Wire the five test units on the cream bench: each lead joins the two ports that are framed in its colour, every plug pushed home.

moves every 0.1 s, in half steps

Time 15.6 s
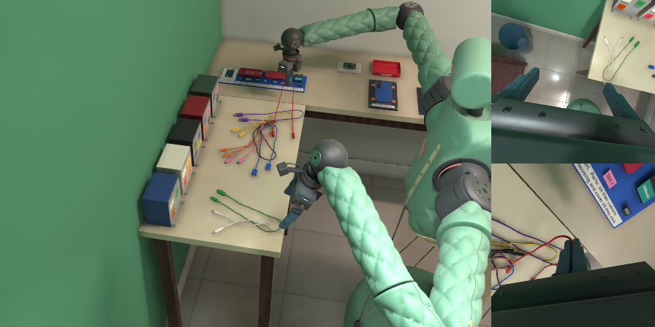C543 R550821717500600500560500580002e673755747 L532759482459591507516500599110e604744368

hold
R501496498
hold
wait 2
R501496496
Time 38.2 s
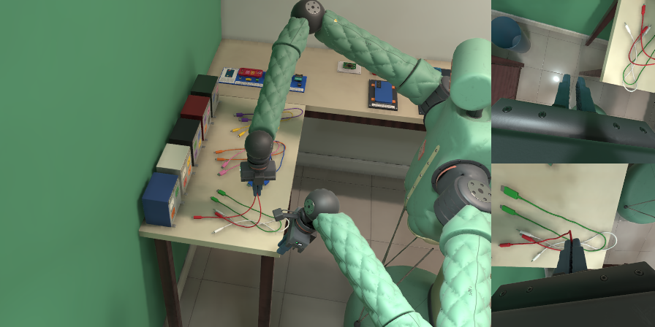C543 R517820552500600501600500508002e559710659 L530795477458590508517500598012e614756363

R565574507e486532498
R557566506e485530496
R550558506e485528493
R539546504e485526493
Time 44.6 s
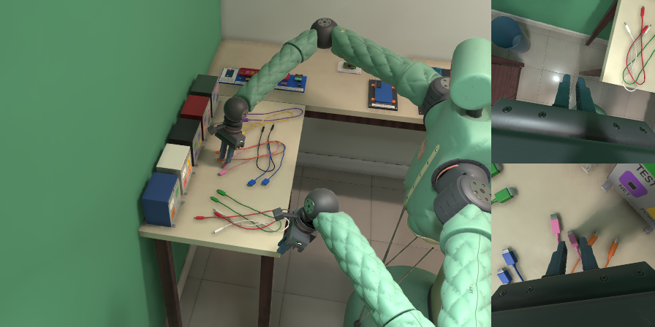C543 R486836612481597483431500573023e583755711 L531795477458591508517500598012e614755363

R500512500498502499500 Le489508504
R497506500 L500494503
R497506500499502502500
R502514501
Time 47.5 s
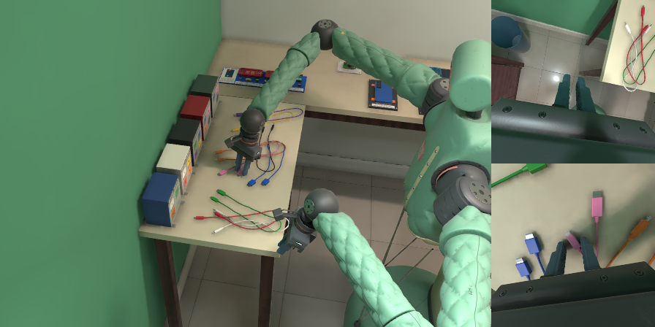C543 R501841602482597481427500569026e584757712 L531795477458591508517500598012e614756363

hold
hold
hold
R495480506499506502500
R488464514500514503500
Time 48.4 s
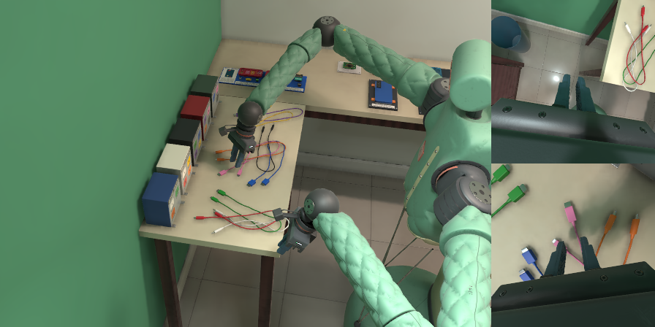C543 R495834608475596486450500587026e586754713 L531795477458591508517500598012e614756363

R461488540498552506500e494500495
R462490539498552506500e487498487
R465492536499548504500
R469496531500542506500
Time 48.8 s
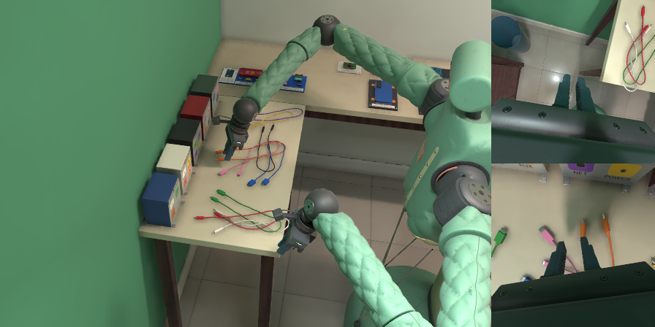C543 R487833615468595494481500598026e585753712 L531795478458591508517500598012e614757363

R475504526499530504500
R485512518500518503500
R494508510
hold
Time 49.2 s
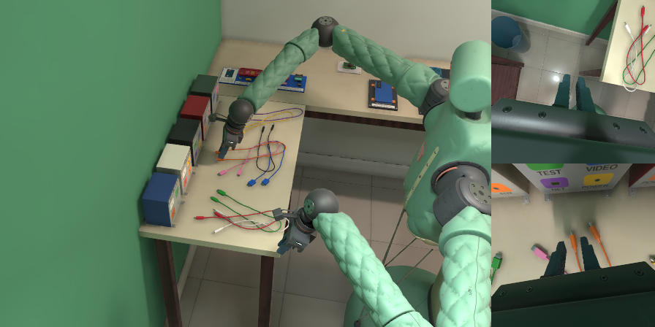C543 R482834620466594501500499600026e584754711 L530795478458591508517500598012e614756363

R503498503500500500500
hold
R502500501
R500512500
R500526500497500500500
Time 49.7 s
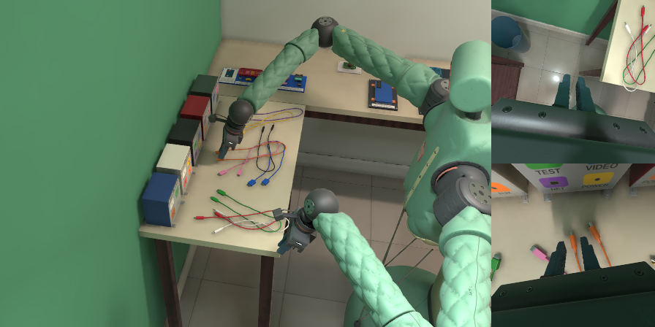C543 R482836620466594501500499600026e584754711 L531795477458591508517500598012e614756363

R502528501
R502522501
R502510501
hold
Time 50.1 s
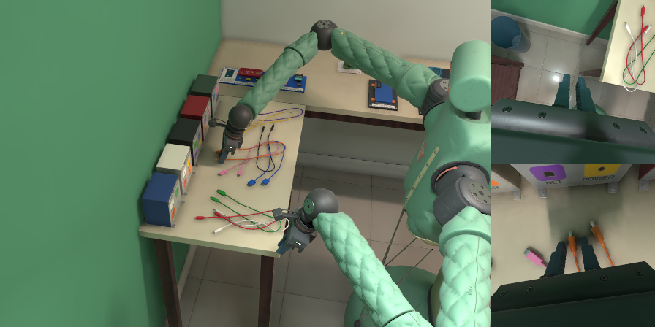C543 R482841620466594500500500600026e583757711 L530795478458591508517500598012e614756363

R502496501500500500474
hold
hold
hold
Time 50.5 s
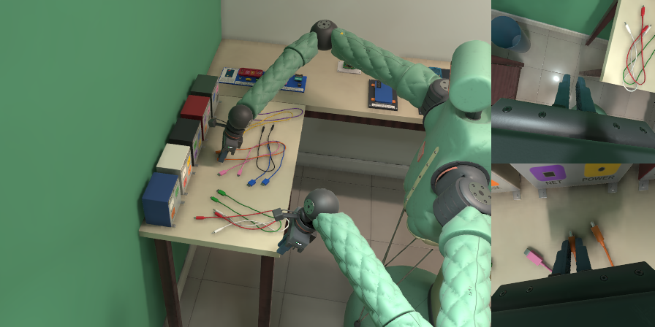C543 R482841620466594500500500600010e583757711 L530795477458591508517500598012e614756363

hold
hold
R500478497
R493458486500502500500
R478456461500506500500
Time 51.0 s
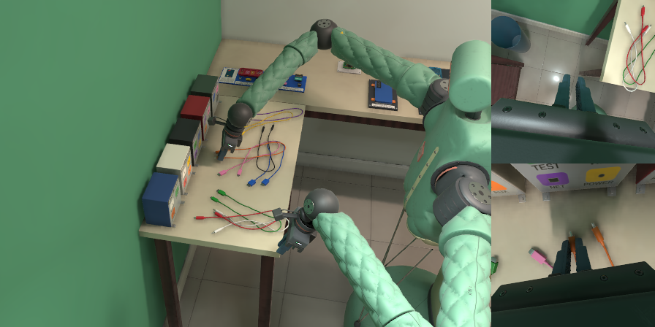C543 R481837619466594500501500600010e583755710 L530795478458591508517500598012e614756363

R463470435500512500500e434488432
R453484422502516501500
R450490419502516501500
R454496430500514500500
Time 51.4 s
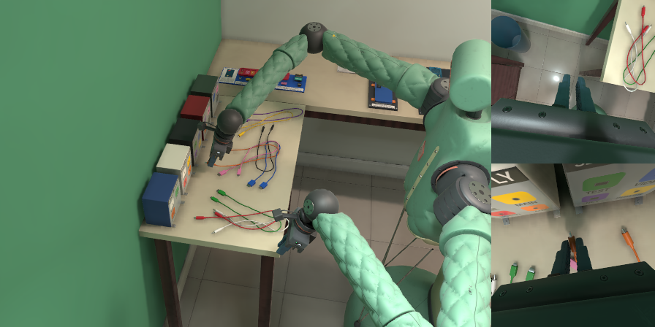C543 R472833603466594504511499599011e570753696 L530795477458591508517500598012e614756363

R458494441499510502500
R464496465499508502500
R473496482
R484496497
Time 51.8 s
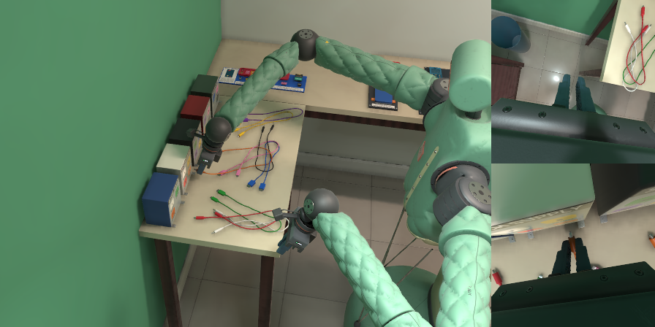C543 R464833595467594506517500599010e562754686 L530795478458591508518500598012e614756364

hold
hold
hold
R499498502
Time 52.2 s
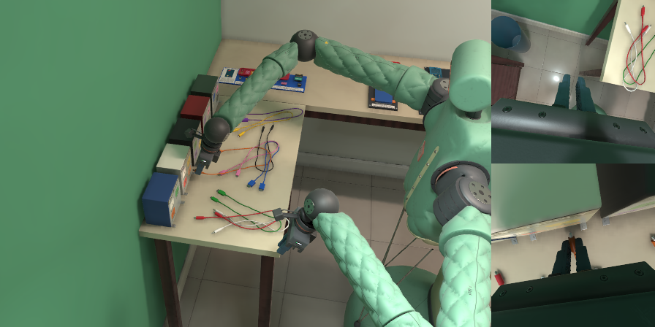C543 R463833594466594506517500599010e562754685 L531795477458591508517500598012e614756363

R496500502
R493502502
R492502504500502500500
R491500505
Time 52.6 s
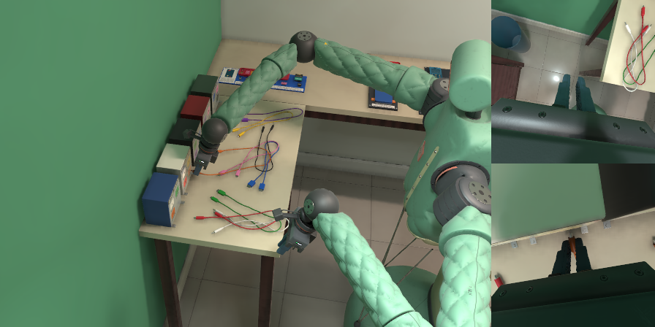C543 R461834594467594506517500598010e561755685 L530795477458591508517500598012e614756363

R492498504
R493492502
R496488502
R496488502
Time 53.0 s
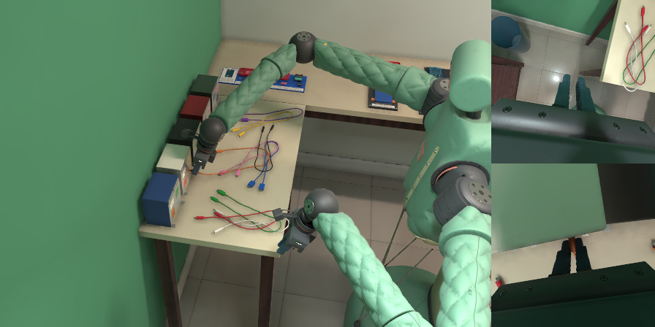C543 R460834595468594506518500598010e561755684 L530795477458591508517500598012e614756363

R502498501
hold
hold
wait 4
R502494501
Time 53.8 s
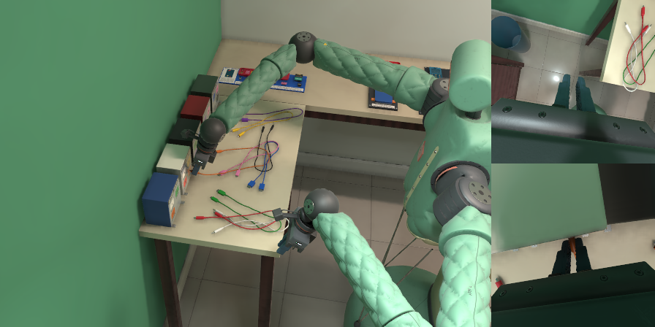C543 R459834595467594506518500598010e561755684 L530795477458591508517500598012e614756363

R500492503
R497488503499500502500
R497486503
hold
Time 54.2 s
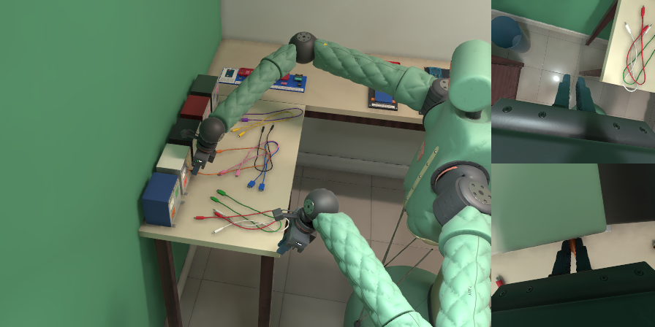C543 R459834595468595505517500598010e561755684 L530795477458591508517500598012e614756363

hold
R497484503502500507508
R495482503
R497482503
R497488503502502504508
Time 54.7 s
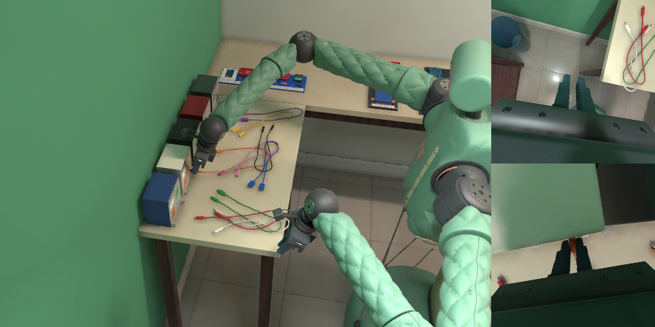C543 R459833595466594506517500599011e561754684 L531795477458591508517500598012e614756363

hold
hold
R499496502499500502500
hold
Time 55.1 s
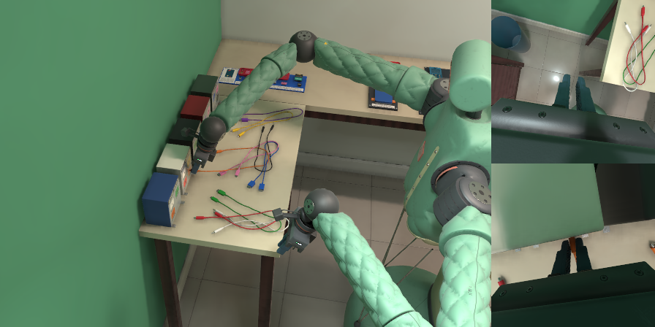C543 R459832595466594507518500598011e561754684 L530795477458591508517500598012e614756363

hold
R499498502500500503508
R499500502
hold
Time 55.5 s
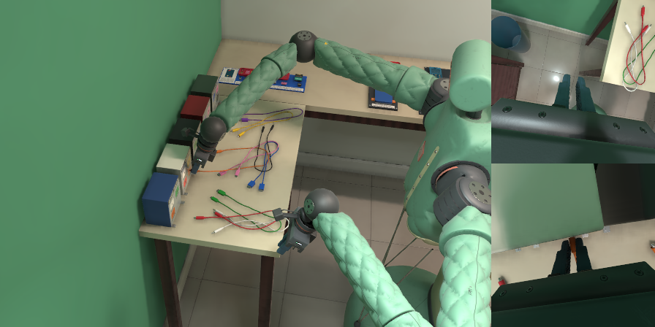C543 R459832595465594507518500598010e561754684 L531795477458591508517500598012e614756363

hold
hold
hold
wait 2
R500500503499500502510
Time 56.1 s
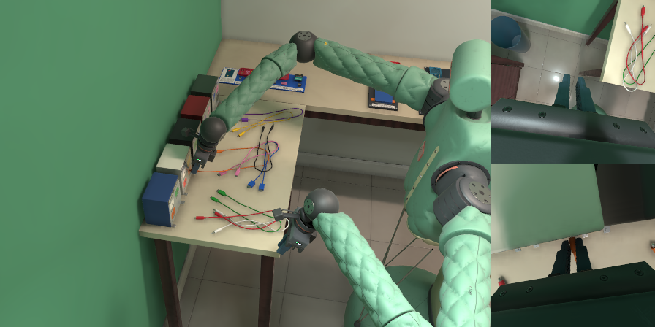C543 R459832595465593507518500598010e561754684 L530795477458591508517500598012e614756363

R503500503499500502506
R506500502498500499500
R510496501
R516496500
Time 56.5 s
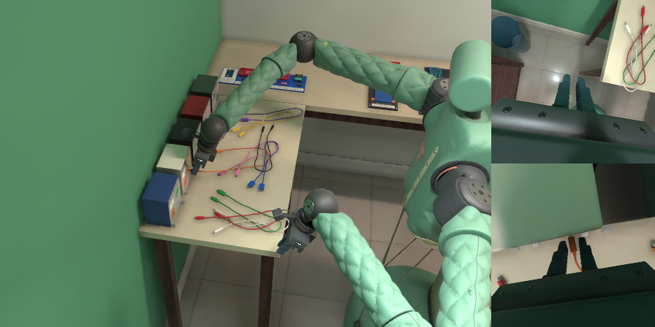C543 R460833595466594506518500598020e561755685 L530795477458591508517500598012e614756363

R521500497
R525502498
R525502498
R520502498
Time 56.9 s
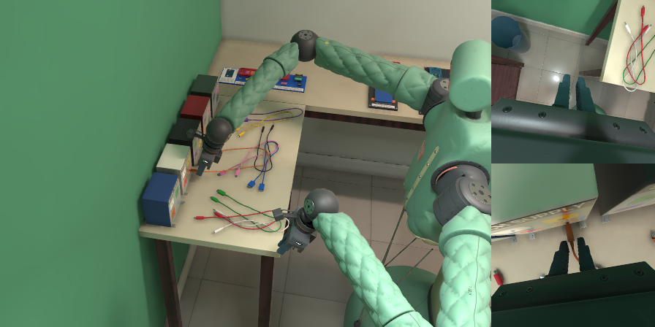C543 R464833594465594506518500598016e563755686 L530795477458591508517500598012e614756363

R513500500
R507500501
R504498501
R503498500500500500483
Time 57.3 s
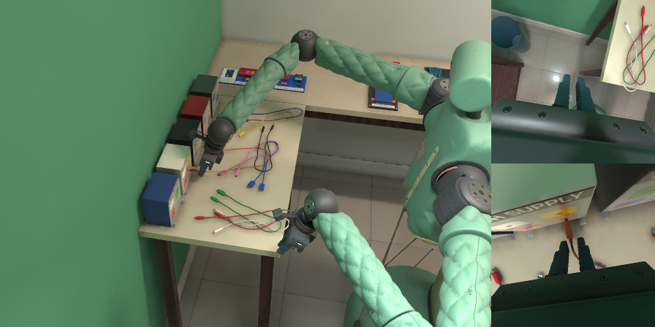C543 R465834594466594506518500598016e563755687 L530795477458591508517500598012e614756363

hold
hold
hold
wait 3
R500496503
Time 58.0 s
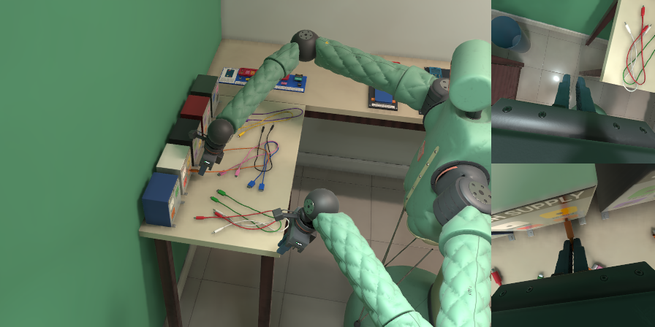C543 R465834594466594506518500598004e563755687 L530795477458591508517500598012e614756363

R496496502
R492496504500500500500
R486496504500500500500
R482496506
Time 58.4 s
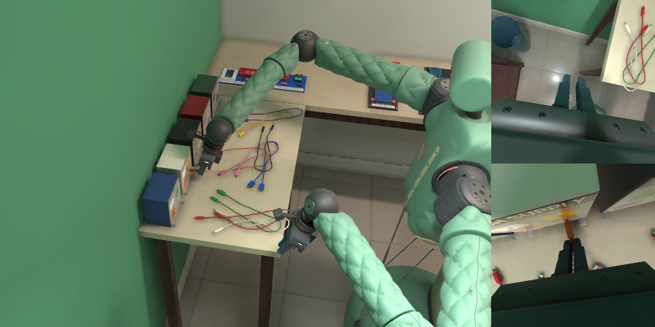C543 R465834594467594506518500598004e562755686 L531795477458590508517500598012e614756363

R479496506
R479496506
R478494508
R472494508
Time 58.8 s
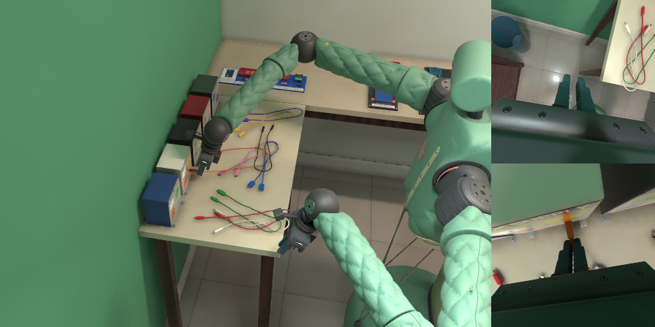C543 R464834594469595506518500598004e562755685 L531795477458590508517500598012e614756364

R468494510500500506500
R500498503500500500500
R504498501
hold
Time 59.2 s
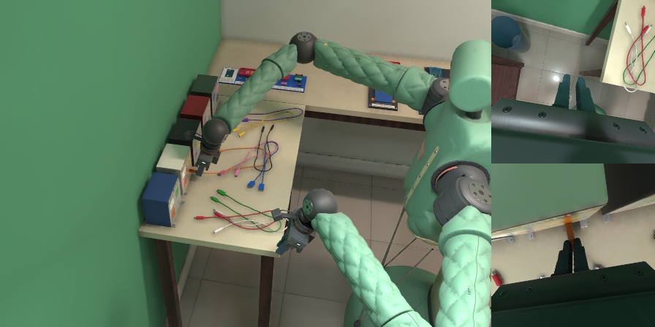C543 R464835594470595506518500598005e561756685 L530795477458591508517500598012e613756364

hold
hold
hold
hold
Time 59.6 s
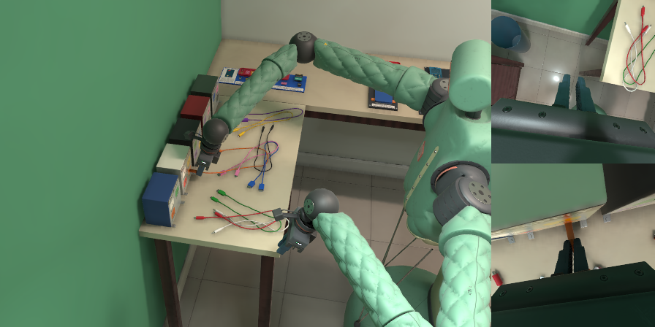C543 R464834594470595506518500598004e561755685 L530795477458591508517500598012e614756363

hold
R504494501
hold
hold
R504496501499500502515
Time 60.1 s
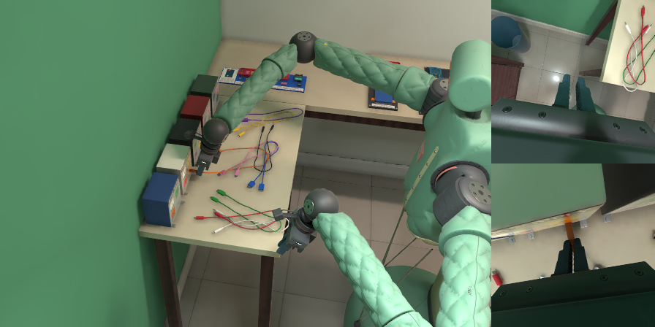C543 R464834594470595506518500598004e562755685 L530795477458591508517500598012e614756363

hold
hold
hold
R502496501
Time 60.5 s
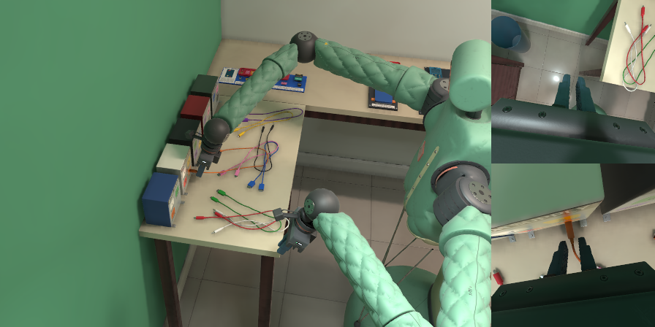C543 R464834594469595505518500598020e562755685 L531795477458591508517500598012e614756363

R504482501
R509466505500498500500
R518464528500490500500
R526474556502482501506
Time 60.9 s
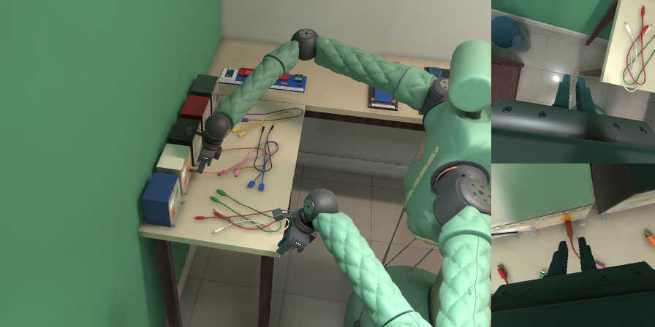C543 R465829596469595505515500599020e564753688 L530795477458591508518500598012e614756363

R534490581500472503500
R538502592500466503500
R541510597499464502500e565512575
R539510590499466502500
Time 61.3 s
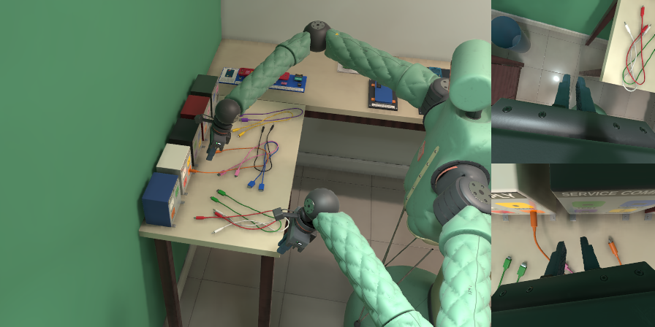C543 R472829611467594499496500600026e577754705 L531795478458590508518500598012e614756363

R536510588500468503500
R534512578500470503500
R525516557499480502500
R516520537500488500500
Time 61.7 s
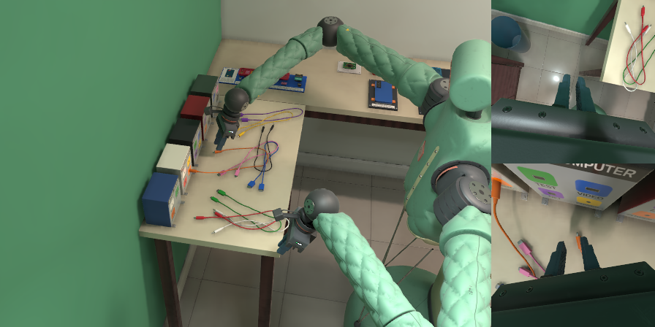C543 R479832628466594491473500596026e590757717 L531795477458591508517500598012e614756363

R506512515
R503504505500498500500
hold
hold
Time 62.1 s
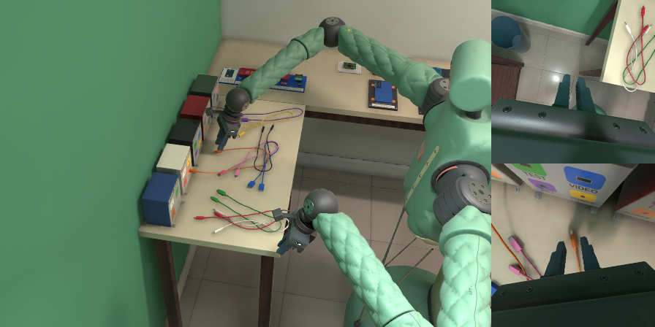C543 R480835631467594490470500595026e592758718 L530795477458591508517500598012e614756363

hold
hold
R499512502
R499526502
R502530501498500499500
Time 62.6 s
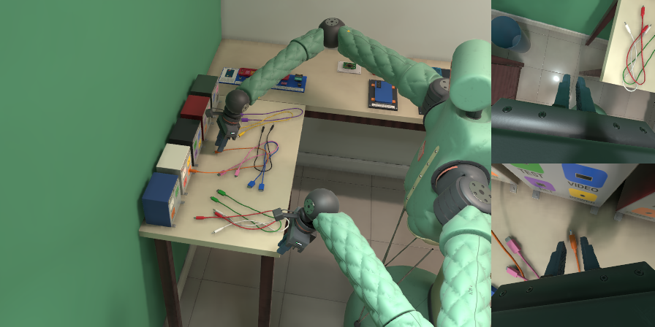C543 R479836631467594490470500595026e591759718 L531795477458591508517500598012e614756363

R502524501
hold
hold
hold
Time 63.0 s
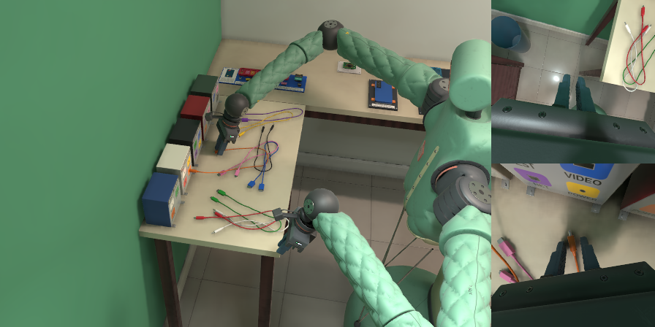C543 R479841631467594489470501595026e591761718 L530795478458591508517500598012e614756363

R502498501500500500474
R502498501
hold
hold
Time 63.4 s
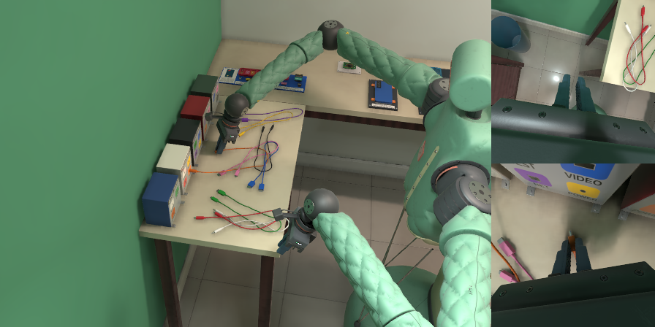C543 R479841631468594489470501595010e591761718 L530795477458591508517500598012e614756363

hold
hold
R502476510502504501500
R502456520502510501500e500480500
R499454538502522501500e505478504 Le491496505
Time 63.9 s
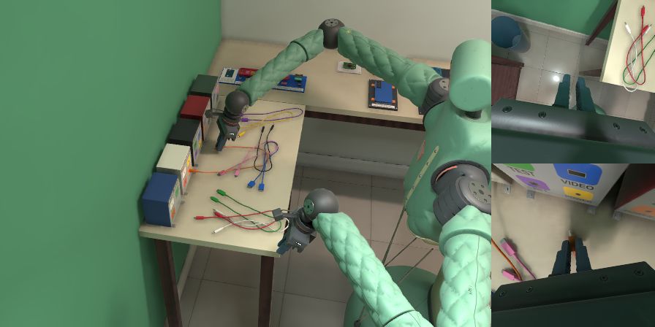C543 R479837633467594491473500596010e592759718 L530795477458591508517500598012e614755363

R496470554500534500500e507486504
R494490566500540500500 Le489508504
R492488569500540500500
R491494563500536500500
